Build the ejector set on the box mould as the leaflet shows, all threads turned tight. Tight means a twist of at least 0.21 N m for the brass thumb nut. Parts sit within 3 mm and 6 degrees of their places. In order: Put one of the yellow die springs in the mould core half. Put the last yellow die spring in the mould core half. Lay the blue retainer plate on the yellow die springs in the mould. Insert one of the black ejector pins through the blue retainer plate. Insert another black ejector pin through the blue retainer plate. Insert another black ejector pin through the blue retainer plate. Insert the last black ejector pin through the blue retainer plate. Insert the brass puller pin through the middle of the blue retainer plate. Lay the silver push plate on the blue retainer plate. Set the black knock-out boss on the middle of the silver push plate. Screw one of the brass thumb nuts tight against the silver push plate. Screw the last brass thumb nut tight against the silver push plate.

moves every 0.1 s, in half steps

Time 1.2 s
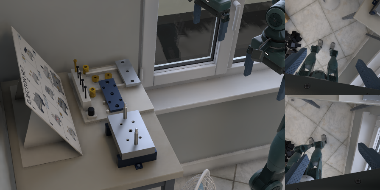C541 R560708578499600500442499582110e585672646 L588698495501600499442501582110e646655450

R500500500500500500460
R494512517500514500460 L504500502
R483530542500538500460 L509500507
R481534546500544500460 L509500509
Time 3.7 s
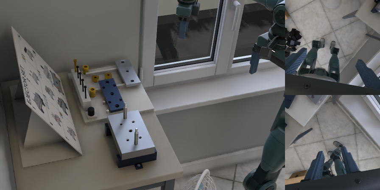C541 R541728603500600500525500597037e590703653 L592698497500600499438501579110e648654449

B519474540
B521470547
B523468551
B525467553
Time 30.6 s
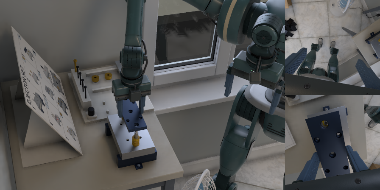C541 R499755526499600500595501531058e506664592 L576698477501600500415501552110e645654452

R504504500498500502500
R504514500
R502520500
R500526500
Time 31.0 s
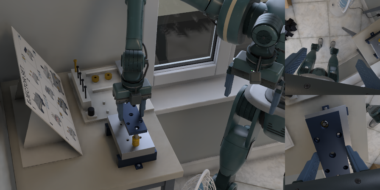C541 R499759526498600499595502531058e506665591 L576698477501600500415501552110e645654452

R500528498
R500528500
R500524500
R500512500
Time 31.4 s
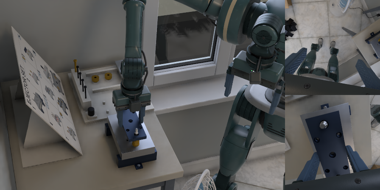C541 R499766526499600499595502531058e505666588 L576698477501600500415501552110e645654452

hold
hold
R502500500500500500512
hold
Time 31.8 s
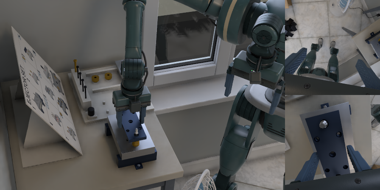C541 R499766526498600499595502531067e504666587 L576698477501600500415501552110e645653452

hold
hold
R500486502
R500458502
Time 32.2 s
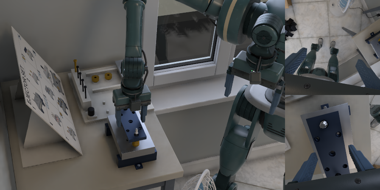C541 R499763526499600499595502531070e505666588 L576698477501600500415501552110e645654452

R491438511
R473432529
R454448551500500498460
R438478566500500500460
